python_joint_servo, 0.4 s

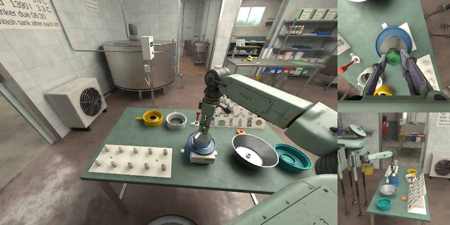R joints 75 113 -80 103 -65 94 150, 669 -149 203, 0 0 -100, -88 47 0, 33. Torso joints 608. Base. Camera 244 5 588, 81 5 -58, 6 -100 0
arm.servo_j([1.302, 1.972, -1.389, 1.794, -1.137, 1.647, 2.611])
arm.gripper.move(0.033)
torso.move(0.608)
base.move(0.000, 0.000, 0.000)

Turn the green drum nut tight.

arm.gripper.move(0.046)
